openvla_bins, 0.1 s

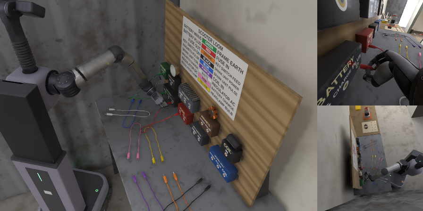R 57 -6 1545, 65 46 61, 26 62 -74, 1, tips 13 28 90, 15 47 92, 6 38 53, -8 36 48. Base. Camera 1062, 0 -76 -65

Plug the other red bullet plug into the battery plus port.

130 127 129 128 128 128 0 129 130 126 129 126 126 128 128 128 128 128 128 128 128 128
